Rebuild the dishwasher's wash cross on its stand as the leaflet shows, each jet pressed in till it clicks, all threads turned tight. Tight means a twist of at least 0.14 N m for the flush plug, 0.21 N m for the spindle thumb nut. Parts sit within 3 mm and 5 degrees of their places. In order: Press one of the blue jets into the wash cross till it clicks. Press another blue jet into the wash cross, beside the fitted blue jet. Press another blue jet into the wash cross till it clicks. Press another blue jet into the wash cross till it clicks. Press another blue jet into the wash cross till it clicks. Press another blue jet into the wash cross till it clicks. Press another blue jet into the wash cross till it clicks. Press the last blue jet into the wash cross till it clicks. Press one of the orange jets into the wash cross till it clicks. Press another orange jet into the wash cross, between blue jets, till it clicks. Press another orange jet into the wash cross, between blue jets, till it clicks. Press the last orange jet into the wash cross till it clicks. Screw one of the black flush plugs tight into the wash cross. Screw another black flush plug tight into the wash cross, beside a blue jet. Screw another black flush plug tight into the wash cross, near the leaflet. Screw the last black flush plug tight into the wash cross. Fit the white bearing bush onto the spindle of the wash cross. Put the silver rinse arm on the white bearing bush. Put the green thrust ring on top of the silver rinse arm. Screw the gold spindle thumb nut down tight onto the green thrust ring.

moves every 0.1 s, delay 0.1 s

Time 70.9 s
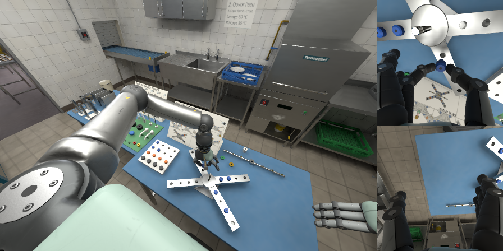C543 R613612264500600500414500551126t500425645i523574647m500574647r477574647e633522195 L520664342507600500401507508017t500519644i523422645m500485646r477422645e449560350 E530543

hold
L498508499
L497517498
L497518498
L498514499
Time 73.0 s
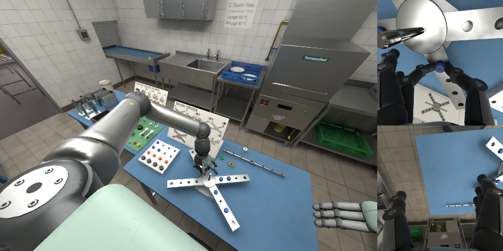C543 R613612264500600500414500551126t500425645i523574647m500574647r477574647e634522196 L520676343508600500401508508014t500517643i523421645m500484646r477421645e451567349 E530543

L498505499t500486495m500524490
L498502499t500501500m500501500
L498499498m500501500
L498496498
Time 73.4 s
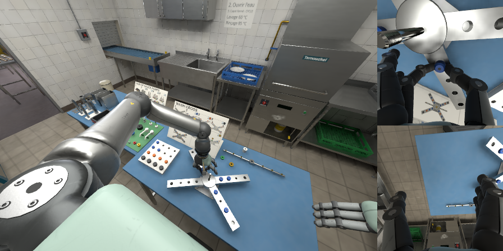C543 R613612264500600500414500551126t500425645i523574647m500574647r477574647e634522196 L520676342507600500401507508016t500517643i523422645m500483647r477422645e451566349 E530543

L498492499m500502499
L499489499t500499500i500476484m500509497r500476485
L499491499t500488496i500480488m500525489r500481488
Lt500478490i500491494m500536479r500491495
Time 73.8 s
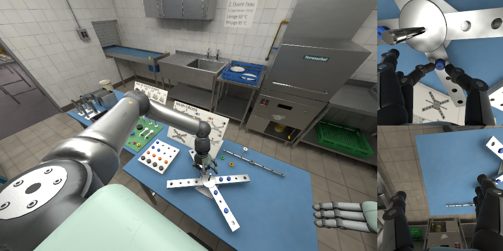C543 R612612263500600500414500551126t500425645i523574647m500574647r477574647e633522195 L519673342508600500401508508016t500518643i523417643m500485646r477416642e449565349 E530543

L500500500t500504502i500492493m500494503r500492493
L500502500t500505504m500487507
L499505499t500502501i500493495m500495503r500494495
L498507499t500490496i500502502m500515493r500503502
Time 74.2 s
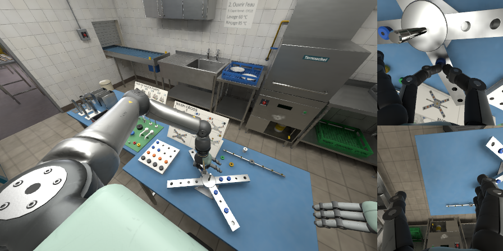C543 R613612264500600500414500551126t500425645i523574647m500574647r477574647e633522195 L520673342508600500401508508007t500516644i523399631m500491645r477399630e450565349 E530543

Lt500483492i500506505m500523487r500506505
Lt500488495m500516493r500506505
L499503499t500492497i500506505m500509497r500506505
Lt500497499i500507505m500503500r500507505
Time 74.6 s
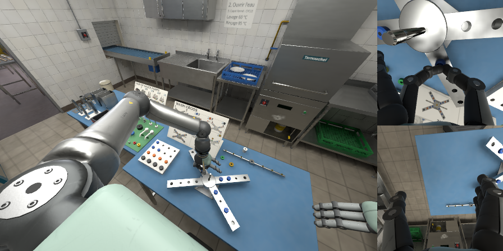C543 R613612264500600500414500551126t500425645i523574647m500574647r477574647e634522196 L520674342508600500401508508000t500512642i523403634m500499641r477403634e450566349 E530543

L499502499t500499500m500500502
L499498499t500502501i500501500m500494503r500501500
L499491499t500509502i500492494m500484505r500492494
L499481499t500513502i500488491m500478505r500489492
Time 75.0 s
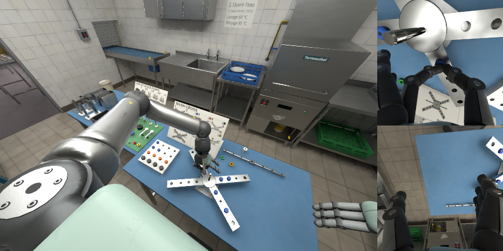C543 R613612264500600500414500551126t500425645i523574647m500574647r477574647e634522196 L520674342507600500401507508000t500513643i523410639m500498642r477410638e450565349 E530543

L496473501m500481503r500490492
L483475510t500508501
L469483521i500498498e471486499
L460495529e467489497
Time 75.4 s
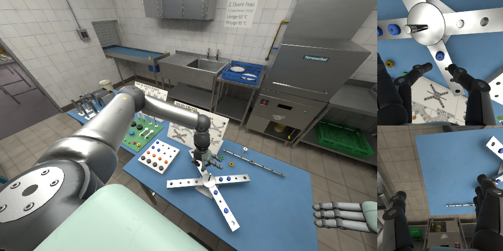C543 R612612264500600500414500551126t500425645i523574647m500574647r477574647e633522195 L516664344508600500401508508030t500525645i523398630m500477647r477399630e444560349 E530543

L456504533
L455508534i500498498
L454508534
L454507534
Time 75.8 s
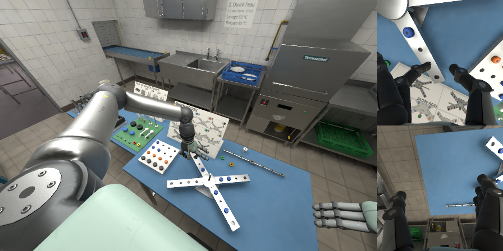C543 R613612264500600500414500551126t500425645i523574647m500574647r477574647e634522195 L499665358508600499401508508034t500526645i523399631m500475647r477398629e429558347 E530543

L455507533
L455507533e481499493
L455507533e485499494
L456507534e489501495
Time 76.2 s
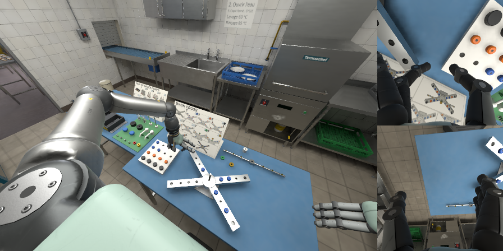C543 R613612264500600500414500551126t500425645i523574647m500574647r477574647e634522195 L476668375507600499401508508034t500526645i523399631m500475647r477398629e415557342 E530543

L456507533e492501495
L455507533e497501498
L455507532
L457507531
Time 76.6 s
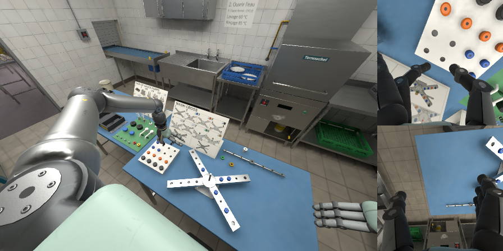C543 R613612264500600500414500551126t500425645i523574647m500574647r477574647e634522195 L457672389508600499401508508034t500526645i523399631m500475647r477398629e413559341 E530543

L461507529501500500500
L468505524
L476503517
L488500508
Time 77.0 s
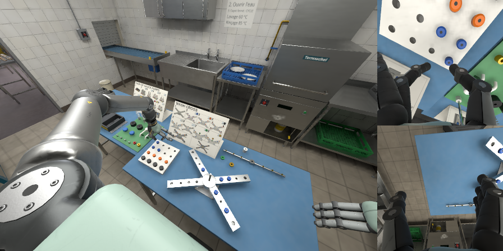C543 R613612264500600500414500551126t500425645i523574647m500574647r477574647e634522195 L442675400508600499401508508034t500526645i523399631m500475647r477398629e415561341 E530543

L496499501
hold
hold
hold
hold
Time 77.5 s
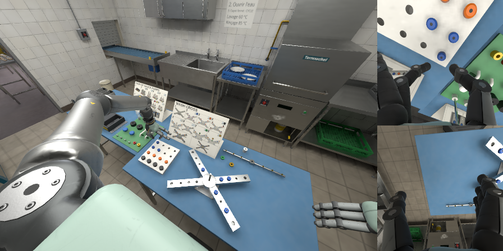C543 R613612264500600500414500551126t500425645i523574647m500574647r477574647e634522195 L439675403507600499401507508034t500526645i523399631m500475647r477398629e416562342 E530543

L501499498
hold
L501499498
hold
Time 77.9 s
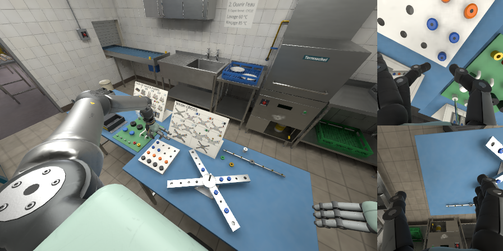C543 R613612264500600500414500551126t500425645i523574647m500574647r477574647e634522195 L439675403507600499401507508034t500526645i523399631m500475647r477398629e416562342 E530543

hold
hold
L499507498t500498499i500498498m500503499
L499514498t500494499i500500499m500508498r500502502
L499515499501500501500t500498500i500498498m500502500r500500501
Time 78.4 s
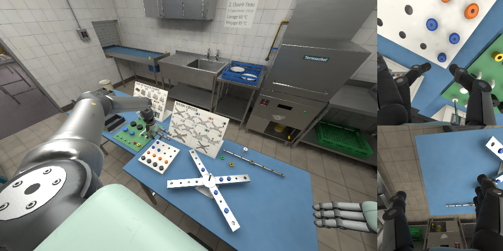C543 R613612264500600500414500551126t500425645i523574647m500574647r477574647e634522195 L439678402507600499401507508032t500526645i523400631m500476646r477398629e416563342 E530543

L499513499t500500501i500496496
L500512498t500502500i500496496m500497501
L500511498t500499500m500501500
L500510499t500495500i500497497m500505500
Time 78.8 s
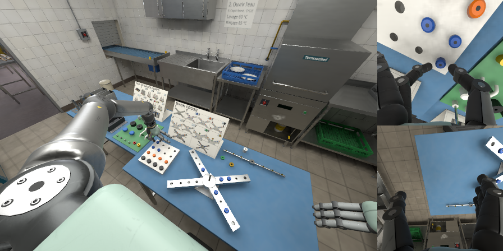C543 R613612264500600500414500551126t500425645i523574647m500574647r477574647e634522195 L439684402507600500401507508029t500524645i523401632m500478646r477398629e418567342 E530543

L500509499
L500505499t500495500m500504500
L501502498500500499500t500495500m500505500
Lm500499500
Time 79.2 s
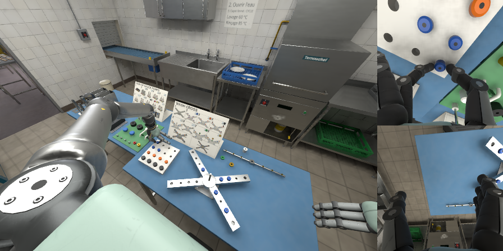C543 R613612264500600500414500551126t500425645i523574647m500574647r477574647e634522196 L439686403506600500400506508020t500520645i523401633m500482647r477398629e420569343 E530543

Lt500499500m500502499
Lt500496499i500498498m500508497r500502502
Lt500493498i500501501m500515495r500505505
L501501499t500492497i500504503m500515495r500506505
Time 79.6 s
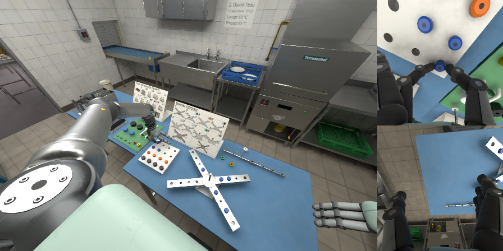C543 R613612264500600500414500551126t500425645i523574647m500574647r477574647e634522196 L439686403507600500400507507018t500519645i523402633m500483646r477398630e420569343 E530543

L501496499t500491497i500505504r500507505
L501488498i500506504r500506505
L501477498i500506504r500507505e493484500
L505471495i500505503r500507504
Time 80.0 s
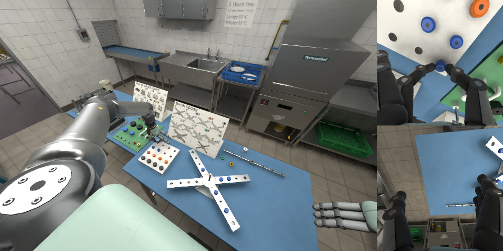C543 R613612263500600500414500551126t500425645i523574647m500574647r477574647e634522195 L439682402507600500401507508017t500518645i523409639m500484646r477406637e418566342 E530543

L522474486i500506503m500514495r500505503
L538482477i500506503
L548487472i500506503
L551490471i500506503e508494504
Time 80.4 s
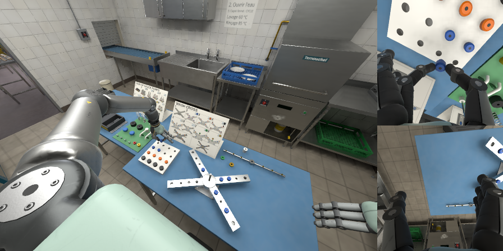C543 R613612264500600500414500551126t500425645i523574647m500574647r477574647e634523195 L451674396507600500401507508017t500518645i523415642m500484646r477416643e414561341 E530543

L552490471i500506503e514496508
L551490471e517497508
L551491470
L550491470
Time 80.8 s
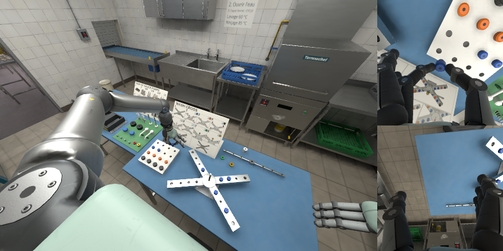C543 R613612264500600500414500551126t500425645i523574647m500574647r477574647e634522195 L473670384507600500401507508017t500518645i523421645m500484646r477416643e418559343 E530543

L550491470499500500500
L550491471e533499510
L549491471
L545491473
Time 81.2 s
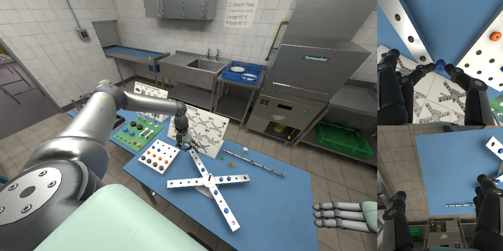C543 R613612264500600500414500551126t500425645i523574647m500574647r477574647e634522195 L496666371507600500401507507017t500518645i523422645m500484646r477416643e429558347 E530543

L537493477
L527495483
L514497491
hold
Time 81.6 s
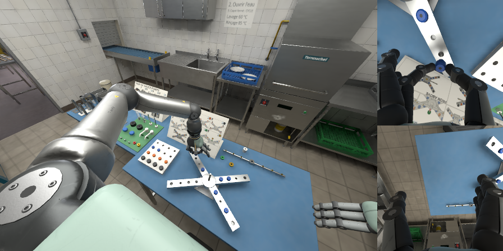C543 R612612264500600500414500551126t500425645i523574647m500574647r477574647e633522195 L510664363507600500401507508017t500518645i523422645m500484646r477416643e440559349 E530543

hold
hold
hold
hold
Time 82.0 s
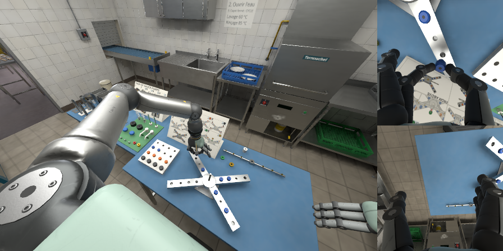C543 R613612264500600500414500551126t500425645i523574647m500574647r477574647e634522195 L511664363507600500401507507017t500518645i523422645m500484646r477416643e441559349 E530543

hold
L498499500
hold
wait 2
L498509498
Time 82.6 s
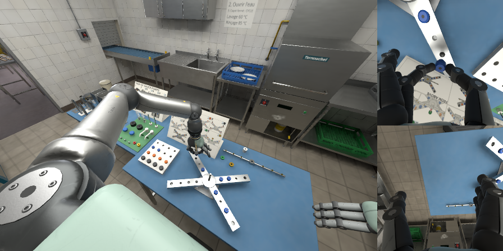C543 R613612263500600500414500551126t500425645i523574647m500574647r477574647e634522195 L510664363507600500401507507017t500518645i523422645m500484646r477416643e440559349 E530543

L498518497
L498519497
L499515499e506504500
L499512499e506504500
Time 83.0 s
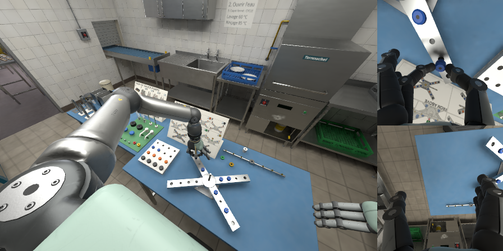C543 R613612264500600500414500551126t500425645i523574647m500574647r477574647e633522195 L510671362507600500401507508017t500518645i523422645m500484646r477416643e441562349 E530543

L499508499
L499505499
hold
hold
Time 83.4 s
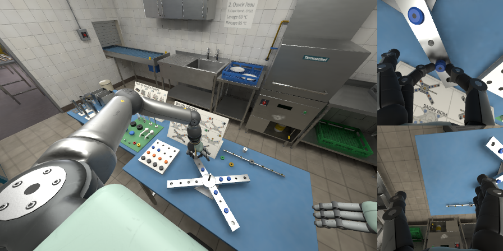C543 R613612264500600500414500551126t500425645i523574647m500574647r477574647e633522196 L510674363507600500401507508017t500518645i523422645m500484646r477416643e442564349 E530543

hold
L498504499500500499500t500484493i500497499m500524489r500493496
L497506499500500498500t500474487m500536479
L497507499t500472485i500499499m500540475
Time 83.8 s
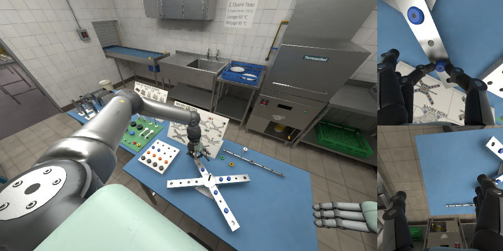C543 R613612264500600500414500551126t500425645i523574647m500574647r477574647e633522196 L510675363508600500401508507016t500518644i523420644m500484646r477415642e442564349 E530543

L498508499i500501500r500497498
L498509499i500502500
L498510499i500502501r500499499
Lt500474487
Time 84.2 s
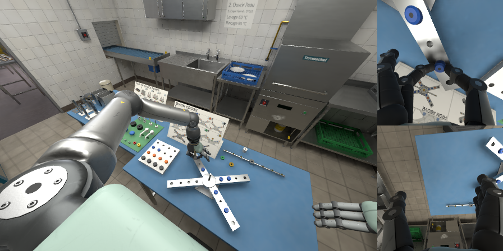C543 R613612264500600500414500551126t500425645i523574647m500574647r477574647e634523196 L510676363509600500401509508014t500516643i523421644m500484646r477412641e442565349 E530543

L498508499
hold
hold
L498505499t500487495m500523490r500498499
L498502499t500501500m500501500r500499500
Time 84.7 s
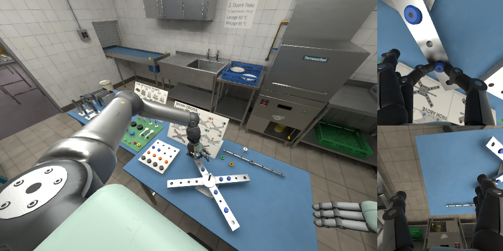C543 R613612264500600500414500551126t500425645i523574647m500574647r477574647e634523196 L510676363509600500401509508015t500516643i523422645m500483646r477415643e442565349 E530543

L498499499m500500501
L498496499m500501500
L499492498t500499500
L500489498t500499500i500476484m500508497r500487490
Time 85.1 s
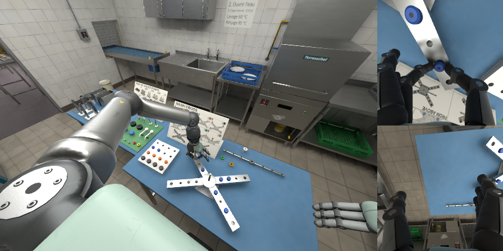C543 R613612264500600500414500551126t500425645i523574647m500574647r477574647e633522195 L510675362509600500401509508019t500517643i523422645m500481647r477415642e441565348 E530543

L500492498500500501500t500489496i500480488m500524489r500488491
L500496499500500502500t500479490i500490494m500536479r500494496
L500499500t500504502i500491493m500494503r500491493
L499502500500500501500t500505504m500488507r500493494
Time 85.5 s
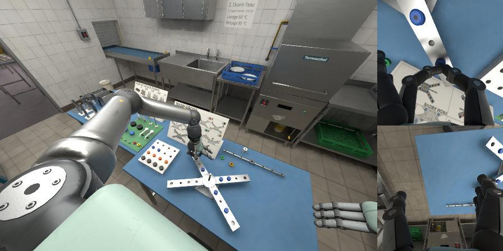C543 R613612264500600500414500551126t500425645i523574647m500574647r477574647e634522195 L510673362507600500401507507000t500511641i523405635m500499639r477404635e442563349 E530543

L499505499t500500501i500495496m500499502r500496496
L499506499t500488495i500504503m500520490r500502501
L498506499t500481491i500506505m500527485r500506505
Lt500486494i500506505m500518491r500506505
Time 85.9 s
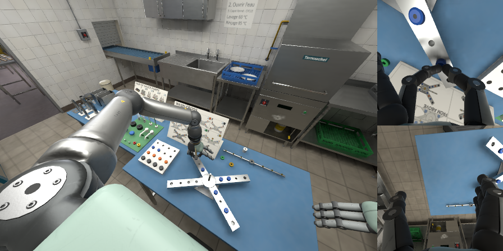C543 R613612264500600500414500551126t500425645i523574647m500574647r477574647e633522196 L510674363507600500400507507000t500511642i523401632m500499641r477401632e443564349 E530543

Lt500491497i500506505m500509497r500506505
Lt500494498i500507505m500504499r500507505
L499502499t500495499m500502500
L499498499t500500499i500501500m500496502r500501500
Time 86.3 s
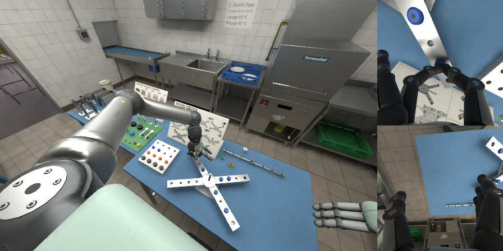C543 R613612264500600500414500551126t500425645i523574647m500574647r477574647e634522196 L510674363507600500400507507000t500512643i523409638m500499641r477408638e443564349 E530543

L500491499t500508501i500492494m500485504r500492494
L499479499t500514502i500488491m500479504r500488491
L495471500t500514502i500489492m500481503e493482501
L477477506m500488502r500495495
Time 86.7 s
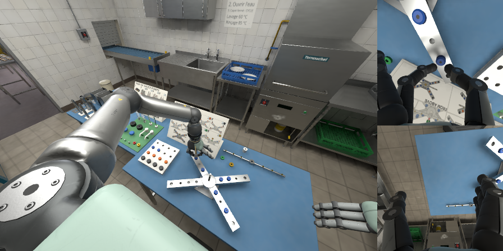C543 R612612263500600500414500551126t500425645i523574647m500574647r477574647e633522195 L510668362507600500401507507019t500520644i523401632m500483645r477401632e441562349 E530543

L458488513r500498498
L446501518
L443509520
L443512519e466502489
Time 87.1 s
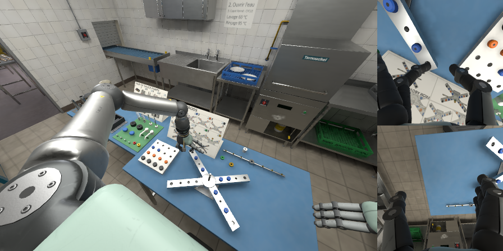C543 R613612264500600500414500551126t500425645i523574647m500574647r477574647e634523195 L489666370507600500401507507034t500527645i523399630m500475647r477397629e424558345 E530543

L443512519e469499488
L444511519i500498498
L444512518
L445512518
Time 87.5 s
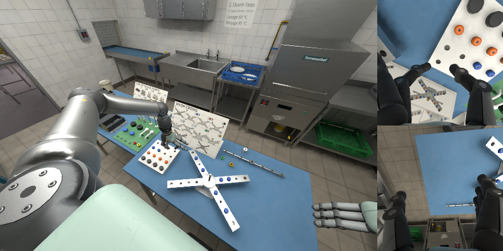C543 R613613264500600500414500551126t500425645i523574647m500574647r477574647e634523195 L467671377507600499401507507034t500527645i523399630m500475647r477397629e413558341 E530543

L448510518
L457508514
L469505510
L484503505501500500500
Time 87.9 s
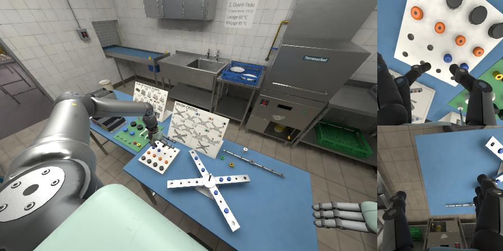C543 R613612264500600500414500551126t500425645i523574647m500574647r477574647e634523195 L446675384507600499401507507034t500527645i523399631m500475647r477397629e405560336 E530543

L496500500
hold
hold
hold
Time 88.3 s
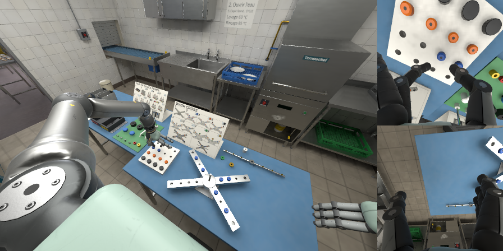C543 R613613264500600500414500551126t500425645i523574647m500574647r477574647e634523196 L444676385507600500401507508034t500527645i523399631m500475647r477397629e403560335 E530543

hold
hold
L500499498
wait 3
L501507499t500499500i500498498m500502500
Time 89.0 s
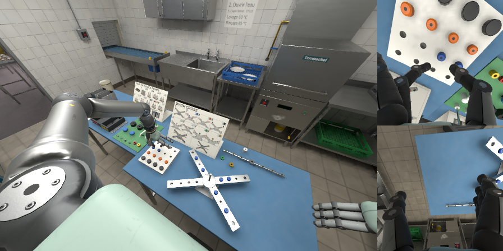C543 R613613264500600500414500551126t500425645i523574647m500574647r477574647e634523196 L444676385507600500401507508034t500527645i523399631m500475647r477397629e403560335 E530543

L501514499t500496499i500500499m500507498r500502502e509504505
L501516499t500499500i500498498m500501500r500500501
L501513499t500498500i500498498m500503500
L500512499t500500501i500496496m500498501
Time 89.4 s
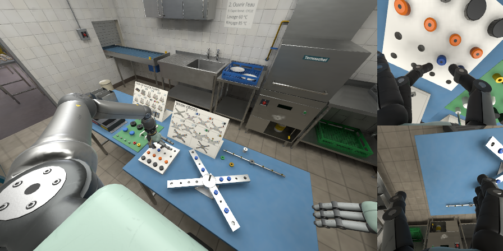C543 R613612264500600500414500551126t500425645i523574647m500574647r477574647e634523195 L444681385507600499401507508029t500525644i523401632m500479646r477398629e406562337 E530543

L500511499t500499500i500497497m500501500
L500510499t500496500m500504500r500499499
L499509498t500495500
L500505499t500495500m500504500
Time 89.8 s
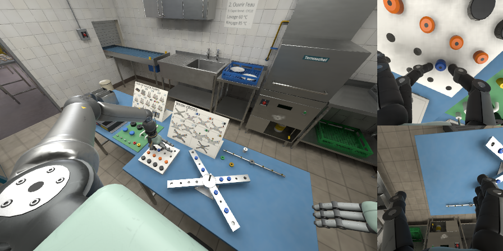C543 R613612264500600500414500551126t500425645i523574647m500574647r477574647e634522195 L444687385507600499401507508025t500523645i523401633m500480646r477399631e408564338 E530543

Lt500496500m500504500
Lt500496500i500496496m500505500
Lt500496500m500499500
Lt500498499i500496497m500505498r500499499
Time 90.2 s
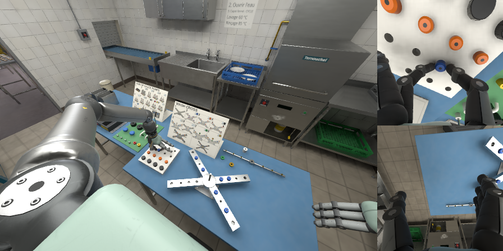C543 R613612264500600500414500551126t500425645i523574647m500574647r477574647e634523196 L444687385506600500400506507019t500520645i523402633m500483647r477399631e408565338 E530543

Lt500495498i500499499m500511496r500501501
Lt500492497i500503502m500516494r500505504
L501500498i500506505m500514495r500507506
L500499498i500506505r500507506
